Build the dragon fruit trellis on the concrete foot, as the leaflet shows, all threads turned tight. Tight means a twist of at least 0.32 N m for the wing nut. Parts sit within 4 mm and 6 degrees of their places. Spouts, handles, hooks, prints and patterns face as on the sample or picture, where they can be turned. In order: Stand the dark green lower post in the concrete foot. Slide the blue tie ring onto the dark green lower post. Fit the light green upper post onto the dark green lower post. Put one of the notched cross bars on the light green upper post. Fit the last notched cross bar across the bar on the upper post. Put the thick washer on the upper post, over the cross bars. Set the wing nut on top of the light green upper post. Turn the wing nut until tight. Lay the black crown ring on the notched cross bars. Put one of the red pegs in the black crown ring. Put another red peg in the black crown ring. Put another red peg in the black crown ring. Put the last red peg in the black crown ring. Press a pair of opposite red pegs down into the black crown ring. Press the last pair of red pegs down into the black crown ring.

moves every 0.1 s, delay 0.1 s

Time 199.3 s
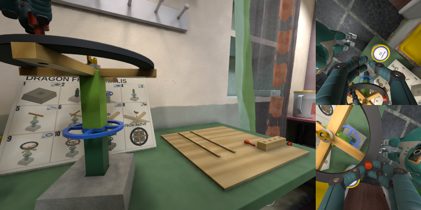C505 R466478283506600499566495425010t500484645i512517646m488506643e528432316 L425462256500600500417500556003t500511645i512491646m488491646e412410182 E460506

Rm500511502
Rm500507502
Rt500499501m500504501
hold
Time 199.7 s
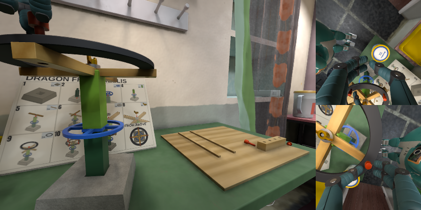C505 R466478283506600499566495425024t500479645i512520647m488519646e528432316 L425462256500600500417500556003t500511645i512491646m488491646e412410182 E460506

hold
R500495500m500501500
R500485500500499500500
R506479504500496501500
R518479512499491501500e520492503
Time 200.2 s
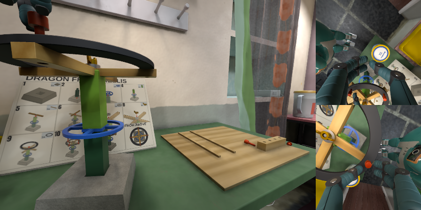C505 R466475283506600499566495425025t500478646i512520647m488520646e528431316 L425462256500600500417500556003t500511645i512491646m488491646e412410182 E460506

R530485521499487501500e534491506
R538493527499485501500e544497510
R542498529499485501500
R543501529499486500500
